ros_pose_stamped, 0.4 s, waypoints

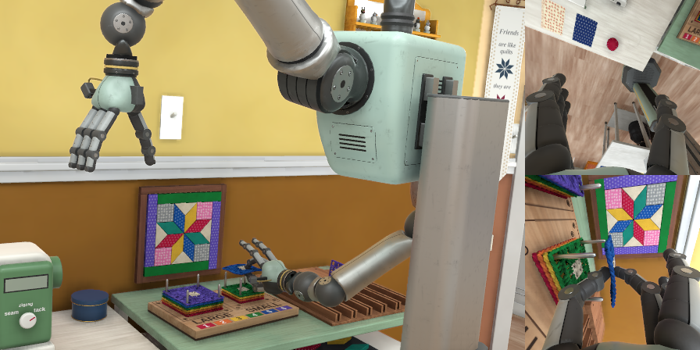R 537 -193 113, 98 -17 -9, 9 -1 100, 1, tips 0 -11 144, 23 79 145, 0 7 146, -23 80 145. L 341 445 484, 0 0 -100, 0 -100 0, 126, tips 0 76 145, 23 -74 147, 0 -74 147, -23 -74 147. Base. Camera -561 1167 635, 61 -78 -14, -77 -63 8
right_pose: {position: {x: 0.5368, y: -0.1931, z: 0.1133}, orientation: {x: 0.565, y: 0.475, z: 0.434, w: 0.517}}
right_gripper: {position: 0.0006}
right_thumb: {thumb_x: 0.0000, thumb_y: -0.0109, thumb_z: 0.1441}
right_index: {index_x: 0.0230, index_y: 0.0787, index_z: 0.1447}
right_middle: {middle_x: 0.0000, middle_y: 0.0074, middle_z: 0.1460}
right_ring: {ring_x: -0.0230, ring_y: 0.0796, ring_z: 0.1447}
left_pose: {position: {x: 0.3409, y: 0.4450, z: 0.4839}, orientation: {x: 1.000, y: 0.000, z: -0.001, w: 0.001}}
left_gripper: {position: 0.1261}
left_thumb: {thumb_x: 0.0000, thumb_y: 0.0757, thumb_z: 0.1449}
left_index: {index_x: 0.0230, index_y: -0.0741, index_z: 0.1465}
left_middle: {middle_x: 0.0000, middle_y: -0.0741, middle_z: 0.1465}
left_ring: {ring_x: -0.0230, ring_y: -0.0741, ring_z: 0.1465}
base: {forward: 0.0000, left: 0.0000, turn_left: 0.000}

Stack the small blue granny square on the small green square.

right_pose: {position: {x: 0.5357, y: -0.1932, z: 0.0972}, orientation: {x: 0.551, y: 0.469, z: 0.445, w: 0.527}}
right_gripper: {position: 0.0000}
right_thumb: {thumb_x: 0.0000, thumb_y: -0.0001, thumb_z: 0.1396}
right_index: {index_x: 0.0230, index_y: 0.0789, index_z: 0.1447}
right_middle: {middle_x: 0.0000, middle_y: -0.0091, middle_z: 0.1379}
right_ring: {ring_x: -0.0230, ring_y: 0.0802, ring_z: 0.1443}
left_pose: {position: {x: 0.3411, y: 0.4453, z: 0.4837}, orientation: {x: 1.000, y: 0.000, z: -0.001, w: 0.001}}
base: {forward: -0.0001, left: -0.0001, turn_left: 0.000}
